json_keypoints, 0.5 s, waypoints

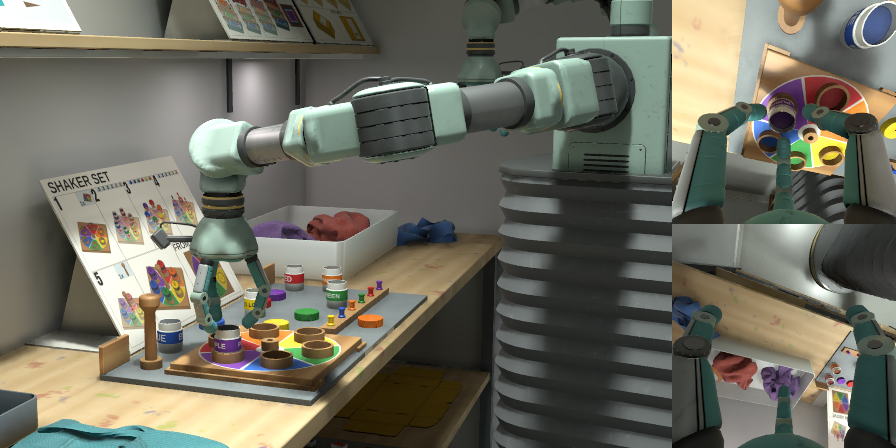R 408 -324 306, 0 0 -100, 0 100 0, 142, tips 0 -82 147, 71 41 147, -71 41 147. L 447 535 84, 0 0 -100, 86 -52 0, 47, tips 0 32 146, 27 -15 146, -27 -16 146. Base. Camera -368 1642 447, 49 -86 -16, -87 -50 0
{"right": {"points": [408.0, -323.9, 426.4, 407.8, -405.0, 306.4, 408.1, -242.9, 306.4], "thumb": [0.0, -81.8, 146.7], "index": [70.7, 40.8, 146.7], "middle": [-70.7, 40.8, 146.7]}, "left": {"points": [446.3, 534.8, 204.1, 475.6, 517.2, 84.3, 418.0, 551.9, 84.0], "thumb": [0.0, 32.4, 145.5], "index": [27.0, -15.2, 145.8], "middle": [-27.1, -16.0, 145.7]}, "base": [0.0, 0.0, 0.000]}

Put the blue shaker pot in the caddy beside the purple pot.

{"right": {"points": [408.7, -324.4, 426.1, 408.4, -405.3, 306.0, 408.7, -243.2, 306.2]}, "left": {"points": [542.1, 509.7, 252.3, 571.4, 489.9, 132.2, 512.3, 529.8, 132.4], "thumb": [0.0, 33.1, 146.5], "index": [29.0, -16.7, 146.8], "middle": [-29.0, -16.6, 146.2]}, "base": [-0.1, 0.0, 0.000]}
